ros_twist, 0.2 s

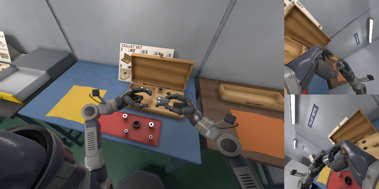R 402 -19 281, 0 100 0, 100 0 0, 24, tips 14 27 124, 24 65 125, 5 67 125, -10 43 56, -22 42 50. L 402 71 277, -1 -100 2, -100 1 0, 55, tips 15 -12 124, 24 -81 125, 6 -82 125, -10 -40 66, -22 -39 60. Base. Head 14 49. Camera 108 19 646, 64 16 -75, 24 -97 0

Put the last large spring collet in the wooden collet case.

right_twist: {linear: {x: 0.000, y: 0.000, z: 0.000}, angular: {x: 0.00, y: 0.00, z: 0.00}}
right_gripper: {position: 0.009}
right_thumb: {thumb_x: 0.000, thumb_y: 0.000, thumb_z: 0.000}
right_index: {index_x: 0.000, index_y: 0.000, index_z: 0.000}
right_middle: {middle_x: 0.000, middle_y: 0.000, middle_z: 0.000}
right_ring: {ring_x: 0.000, ring_y: 0.000, ring_z: 0.000}
right_little: {little_x: 0.000, little_y: 0.000, little_z: 0.000}
left_twist: {linear: {x: 0.002, y: -0.138, z: -0.001}, angular: {x: -0.07, y: -0.02, z: 0.01}}
left_gripper: {position: 0.055}
left_thumb: {thumb_x: 0.000, thumb_y: 0.000, thumb_z: 0.000}
left_index: {index_x: 0.000, index_y: 0.000, index_z: 0.000}
left_middle: {middle_x: 0.000, middle_y: 0.000, middle_z: 0.000}
left_ring: {ring_x: 0.000, ring_y: 0.000, ring_z: 0.000}
left_little: {little_x: 0.000, little_y: 0.000, little_z: 0.000}
cmd_vel: {linear: {x: 0.000, y: 0.000}, angular: {z: 0.00}}
head: {pan: 0.00, tilt: 0.00}
